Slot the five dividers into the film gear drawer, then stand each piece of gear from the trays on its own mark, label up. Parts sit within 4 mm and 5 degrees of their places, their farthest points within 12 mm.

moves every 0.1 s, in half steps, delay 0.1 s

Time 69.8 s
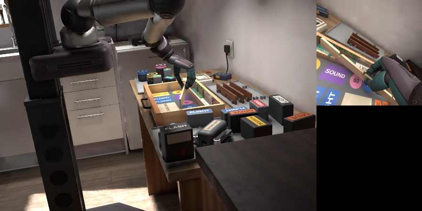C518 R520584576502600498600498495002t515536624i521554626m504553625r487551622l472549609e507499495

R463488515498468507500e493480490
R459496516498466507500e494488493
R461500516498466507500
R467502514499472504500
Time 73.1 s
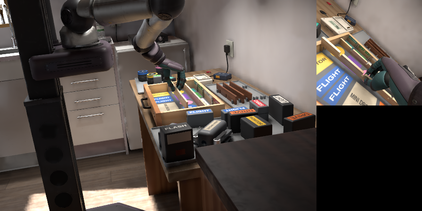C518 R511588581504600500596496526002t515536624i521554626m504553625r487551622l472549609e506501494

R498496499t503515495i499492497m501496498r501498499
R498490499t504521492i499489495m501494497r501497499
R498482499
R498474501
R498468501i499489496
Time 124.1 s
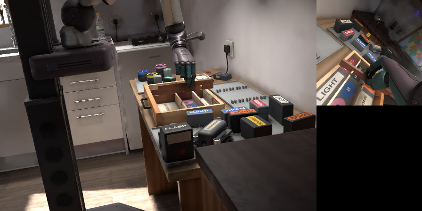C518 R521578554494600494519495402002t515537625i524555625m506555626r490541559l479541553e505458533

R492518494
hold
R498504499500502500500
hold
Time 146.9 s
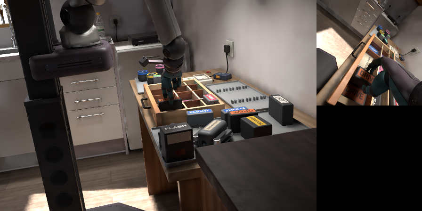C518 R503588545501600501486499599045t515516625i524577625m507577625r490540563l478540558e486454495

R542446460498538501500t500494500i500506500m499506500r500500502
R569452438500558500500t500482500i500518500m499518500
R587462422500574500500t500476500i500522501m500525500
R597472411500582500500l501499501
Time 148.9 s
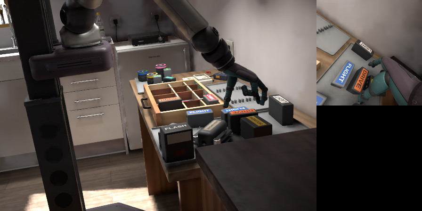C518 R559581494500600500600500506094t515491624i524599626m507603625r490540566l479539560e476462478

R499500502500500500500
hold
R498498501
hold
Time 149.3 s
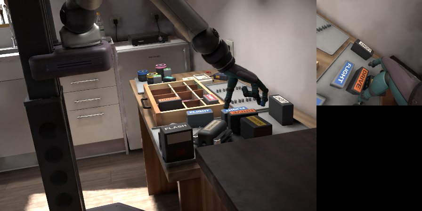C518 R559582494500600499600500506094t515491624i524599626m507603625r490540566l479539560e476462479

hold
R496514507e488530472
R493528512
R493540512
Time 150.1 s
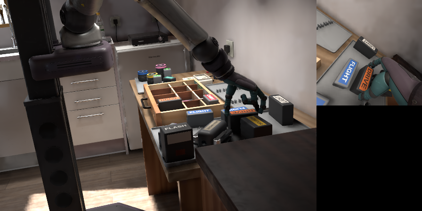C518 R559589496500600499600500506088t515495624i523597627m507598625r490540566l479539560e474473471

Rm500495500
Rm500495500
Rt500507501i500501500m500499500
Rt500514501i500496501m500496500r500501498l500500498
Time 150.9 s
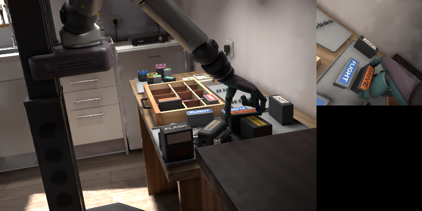C518 R559590496500600499600500506084t515498625i523599626m507597625r490540563l479539557e474474470

R499482502r500500497l500500498
R498462501t500516501i500497501m500488500r500500497l500500498
R498428501
R495402504500504500500t499516501r500501497l500501498e508378583
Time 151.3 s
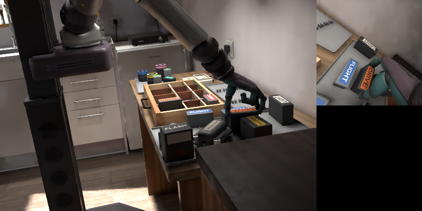C518 R559586496500600499600500506084t515498625i523599626m506596625r490540559l479540554e475469473

R485396513500520500500e479398556
R475402520500538500500e455428524
R462418526500556500500i500496501r499501499l500501498e448460499
R451436531499572498500
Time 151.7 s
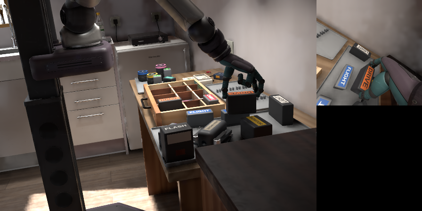C518 R556571498499600500600501490084t515498625i523599626m506596625r490541557l479541552e470456479

R444452537499584498500
R441466540499592498500r500501499l500501499
R439474541499596498500e529484535
R438482543498598499500e545490541
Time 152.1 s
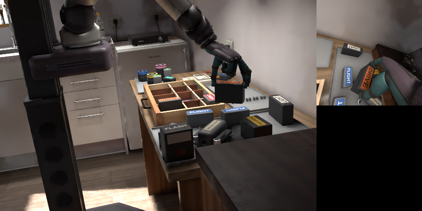C518 R548565503500600500585500447084t515498625i524599626m506596625r490542556l478542551e469452481

R437488542498598501500
R437490542498598501500
R435492542498598501500
R435492542498598501500
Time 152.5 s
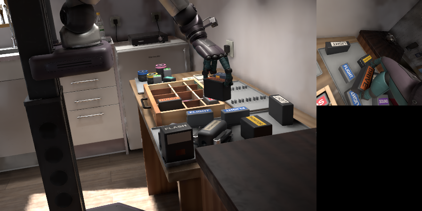C518 R539564510500600500548500412084t515498625i524599626m506596625r490542556l478542551e477452488

R436494544501598502500e554516536
R436494544501598502500e550522529
R436496544501598502500
R435496542501598502500
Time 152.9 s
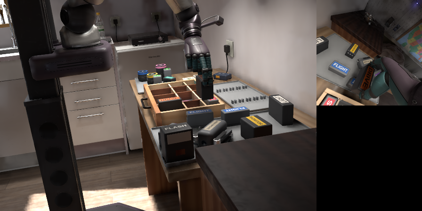C518 R529563516501600500498500400084t515498625i524599626m506596625r490542556l478542551e485454493

R435496542501598502500
R436498544501598502500
R436500544501598502500
R438502543501600502500
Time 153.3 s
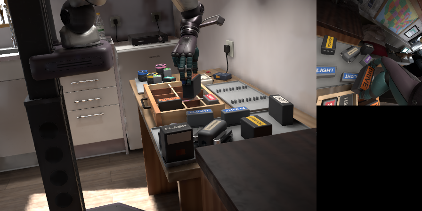C518 R520563522500600500449500414084t515498625i524599626m506596625r490542556l478542551e489456496

R438504543502600501500e504518486
R438506543502600499500e495526468
R439510541502596499500e491528463
R444514537500588500500
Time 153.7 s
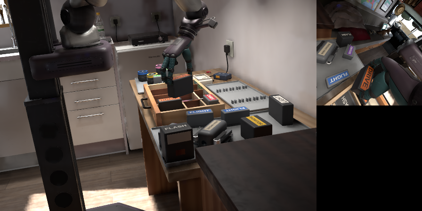C518 R512564528501600500416500445084t515498625i524599626m506596625r490542556l478542551e489458494

R453520531501574502500
R465526523502554501500
R477526515502534501500
R488518508502518499500
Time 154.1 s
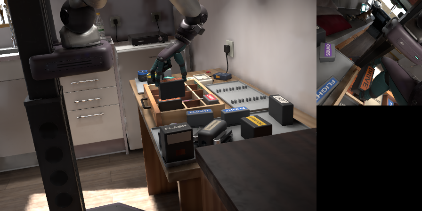C518 R504568533500600500402500482084t515498625i524599626m506596625r490542556l478542551e488462489

R493510504
hold
hold
hold
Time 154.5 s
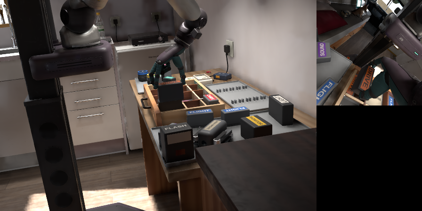C518 R504570533500600500401500486084t515498625i524599626m506596625r490542556l478542551e488462488

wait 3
R499510502496500501500
R502526506494498502500
R502548506
R501560504
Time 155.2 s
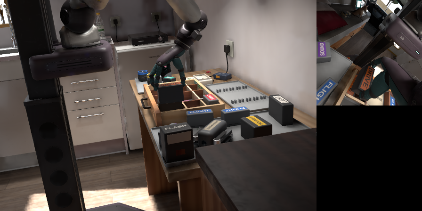C518 R504573534499600498401499485084t515498625i524599626m506596625r490542556l478542551e491465490

R499568502
R498568501
R498560501
R499548502t499512501i499497501m501491500r500501500
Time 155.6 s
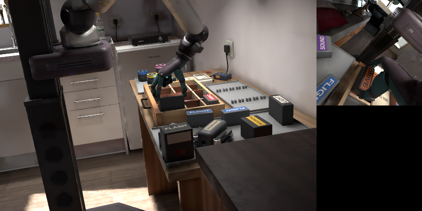C518 R504584534499600498401499485084t515498625i524599626m506596625r490542556l478542551e496472491

R499530502t500504500i500499500m500497500r500501500
R500516500t500499500i500501500m500501500r500499500
R498506501t500497500i500502499m500503500r500499500
Rm500503500
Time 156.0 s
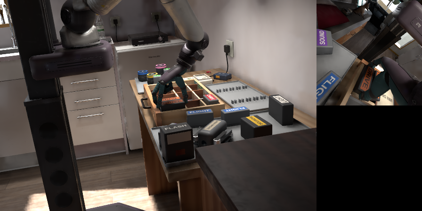C518 R504588534499600498401499485088t514495624i523599626m506597625r490542556l478542550e498475491

hold
Rt501501501i501503499
Rt501502501i501504499
Ri501505499
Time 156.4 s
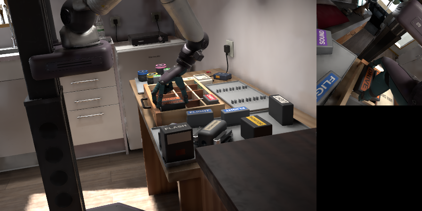C518 R504588534499600498401499485091t514493625i523599626m506599625r490542556l478542550e498475491

hold
R498500499t501503500i500499500
R498496499i500496501
R499482498t501502500
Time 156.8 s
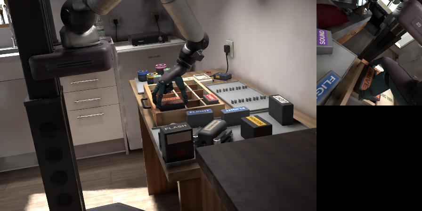C518 R504588534499600498401499485089t515495625i524600626m506599625r490542556l478542550e498475491

R506466492500494500500t501501500m500501500
R530456468500474500500
R559454439500452500500i500501499
R588460409500428500500t500497500i500503499m500502500r500500501l500500501e490480503
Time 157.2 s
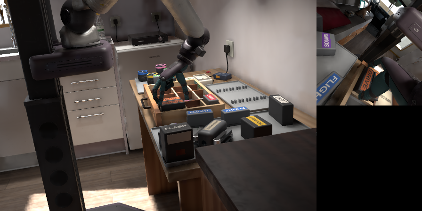C518 R508583530500600498403499475086t515496625i523595627m507600625r490542556l478542550e496471491

R606468392500414500500i500505499r500499504l500498504
R615476382500406500500t500497500i500507498m500502500r500499503l501497504
R619480379500404500500r500499506l501499503
R620484377500402500500t500499500i500505499r500499505l501498503
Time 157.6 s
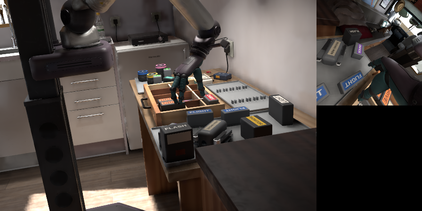C518 R525579514500600499424500435092t515492624i523598627m507602625r490541560l478540554e495469491

R620486377500402500500r500500504l501498503
R619488375498400501500r500500502l501499503
R622492376498402501500r500500502
R619498379498402501500r500500502
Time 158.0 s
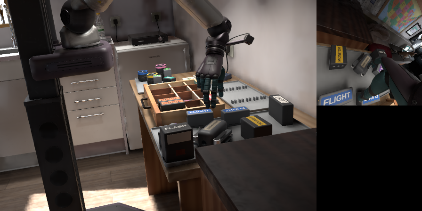C518 R543577495500600500466500406095t515492624i523602625m507602625r490540564l479538558e492468489

R612504385498408501500l500500501
R594512401499420498500l500500501e481522464
R573518422499438498500e486528467
R549524448499458498500l500501501
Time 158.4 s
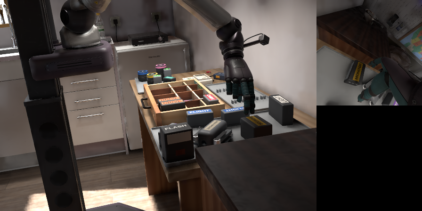C518 R559579479499600500510500400095t515492624i523602625m507602625r490540566l479538559e489470484

R531526470499474498500
R514520485499486498500
hold
hold
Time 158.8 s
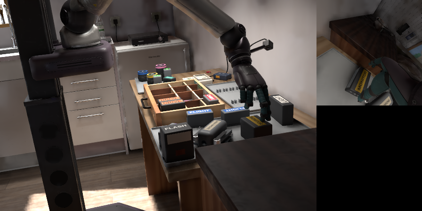C518 R563582475499600500521500402095t515492624i523602625m507602625r490540566l479539560e489473482

R498500501
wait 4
R499498502
hold
hold
R498512507
R498526509
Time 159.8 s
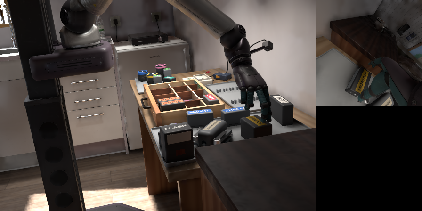C518 R563582475500600500521500402095t515492624i523602625m507602625r490540566l479539560e489474482

R498540509
R500542506t500505500i500496500m500496500
R499532502
R498522501t500505500i500496500m500495500
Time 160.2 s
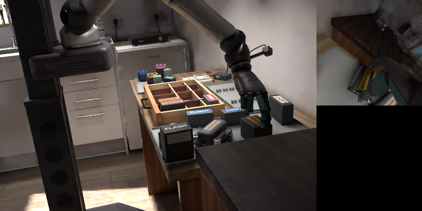C518 R563588476500600500521500402090t515494625i523599626m507600625r490540566l479539560e492478483

Rt500504500i500496500m500495500
Rt499500500i500496500m500495500
Rt500504501i500499500m500499500
Rt500511502i500498501m500497500r500500498l500500499
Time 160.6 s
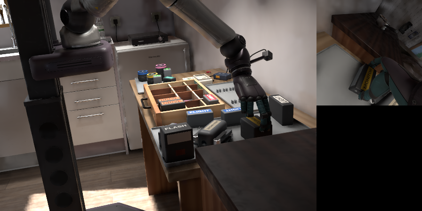C518 R563590476500600500521500402086t515495624i523596625m506596625r490540566l479539560e492479483

Rt501519502i500496501m500495500r500500497l500500497
Rt501519501i500493501m500493500l501500497
R498498501t501517501i500492501m500492500r500500497
R497484503i500491501m500491500r500500497l501501498
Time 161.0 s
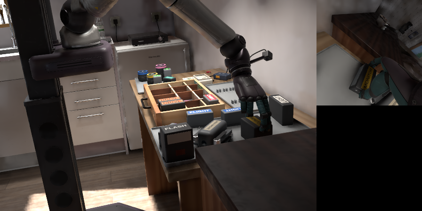C518 R563590476500600500521500402083t515499625i524598625m507597625r490540563l479539557e492479483

R495466506500498500500t500515501l500500498
R489438520500494500500r500500497l500500498
R478416540500488500500l500500498
R463408572500478500500r500501497l500501498e462418511
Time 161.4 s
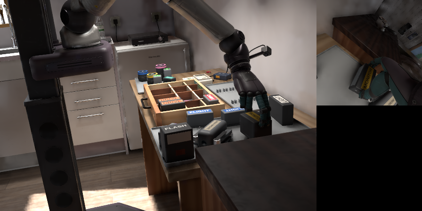C518 R562583478500600500523500403083t516499625i524597625m507597625r490540559l479540554e490473483

R447414603500468500500e460414518
R434432628500462500500r499501498l500501498e463420523
R427450642500458500500e474430531
R423468648500456500500e483444534
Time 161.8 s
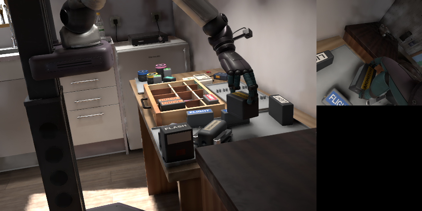C518 R554572495500600500540500408083t515499625i524597625m507597625r490541557l479541552e484460486

R422478650500454500500r500501499l500501499e494456535
R420486653500452500500e503466537
R418490654501452502500e512474540
R418492654501452502500e519482544
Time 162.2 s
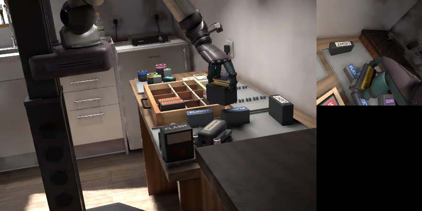C518 R542569518500600499561499421083t515499625i524597625m507597625r490542556l478542551e484454492

R420494653501454502500e529488548
R420494653500454500500e535494554
R420494653500454500500e543500560
R420494651500452500500e547504567
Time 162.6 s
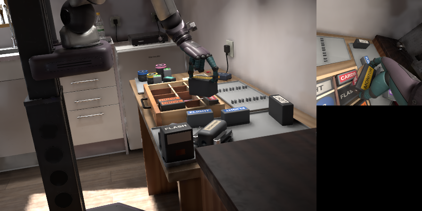C518 R530569542500600499579499438083t515499625i524597625m507597625r490542556l478542551e489453500

R420492651500452500500e551508575
R420492651501452502500e554512584
R420494653502454501500e554516592
R422494652502454501500e553520603
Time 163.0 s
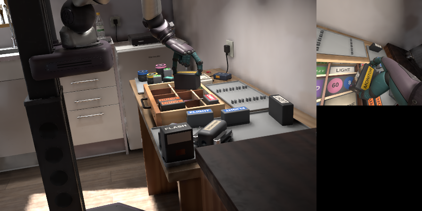C518 R518568566500600499592499460083t515499625i524597625m507597625r490542556l478542551e497454512

R422494650500454500500e549522611
R420494651500452500500e545526618
R420496651500452500500e539528624
R420500651500452500500e532532628
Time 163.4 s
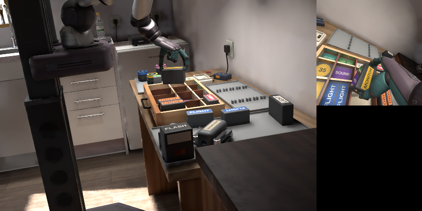C518 R507567589501600499599499484083t515499625i524597625m507597625r490542556l478542551e505458530

R423508648501454502500e526538630
R429520634501458502500e520544623
R438528614502464501500e514546611
R455536580502476499500t501515501i499492501r500501499e513546586
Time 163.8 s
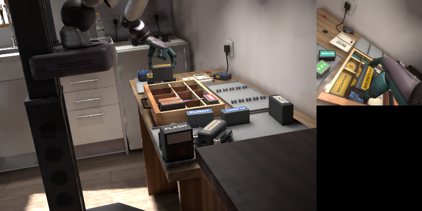C518 R496570611500600499600500507083t515499625i524597625m507597625r490542556l478542551e508464549

R472536548502486499500
R485526521
R493516506
R498504501500498500500
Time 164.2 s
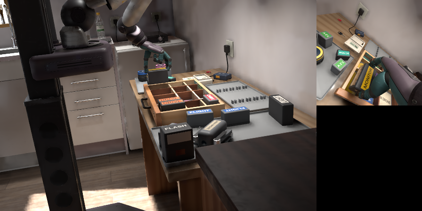C518 R492574617500600499599500513083t516499625i523597625m507597625r490543556l478542551e510469557

hold
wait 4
R499498496
R498498494
hold
